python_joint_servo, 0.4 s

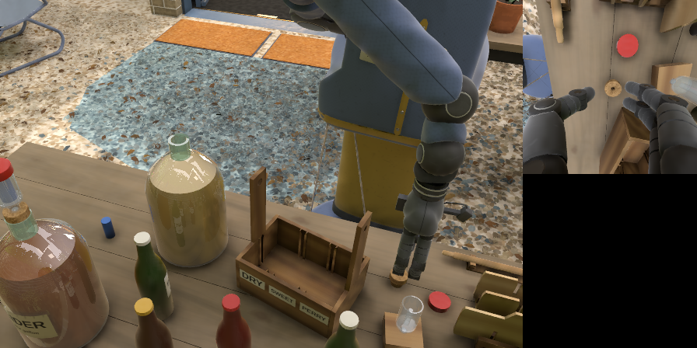R joints 126 -3 -121 114 -47 18 -161, 575 173 802, 4 0 -100, 99 10 4, 49, tips 0 -37 177, 15 35 178, -15 35 178. Torso joints 500. Base. Camera 1275 170 1560, -69 -33 -65, -43 90 0
arm.servo_j([2.201, -0.051, -2.120, 1.997, -0.827, 0.320, -2.814])
arm.gripper.move(0.049)
arm.move_thumb(0.000, -0.037, 0.177)
arm.move_index(0.015, 0.035, 0.178)
arm.move_middle(-0.015, 0.035, 0.178)
torso.move(0.500)
base.move(0.000, 0.000, 0.000)

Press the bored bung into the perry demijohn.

arm.servo_j([2.173, -0.053, -2.143, 1.991, -0.820, 0.289, -2.827])
arm.gripper.move(0.046)
arm.move_thumb(0.000, -0.035, 0.177)
arm.move_index(0.015, 0.033, 0.178)
arm.move_middle(-0.015, 0.033, 0.178)
